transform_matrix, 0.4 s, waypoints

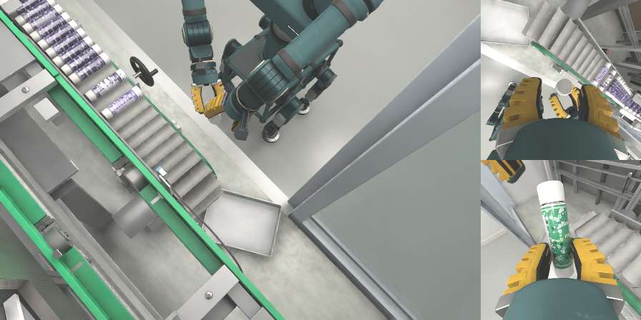R 612 151 416, 44 75 -49, 85 -52 -3, 31. L 640 227 509, 30 -26 -92, 43 -82 38, 54. Camera 949 476 1359, -29 -16 -94, -71 69 10
right matrix: 0.276 0.853 0.442 0.612 0.402 -0.521 0.753 0.151 0.873 -0.030 -0.487 0.416; gripper: 0.031
left matrix: 0.849 0.432 0.304 0.640 0.510 -0.818 -0.265 0.227 0.134 0.380 -0.915 0.509; gripper: 0.054

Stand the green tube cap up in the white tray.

right matrix: 0.217 0.878 0.426 0.605 0.390 -0.478 0.787 0.157 0.895 -0.004 -0.446 0.418; gripper: 0.027
left matrix: 0.850 0.430 0.304 0.640 0.509 -0.819 -0.265 0.227 0.135 0.379 -0.915 0.509; gripper: 0.053
